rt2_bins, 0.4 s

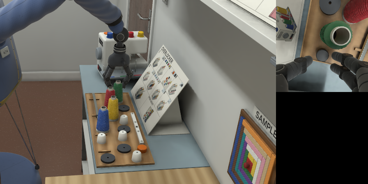R 694 -2 66, -1 0 -100, -92 -39 1, 42, tips 0 -33 177, 15 32 178, -15 31 178. Base. Camera 786 -1751 905, 1 90 -45, 100 3 8

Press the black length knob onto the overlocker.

0 128 128 123 129 128 132 183 128 128 128 128 128 128 128 128 128 128 128 128
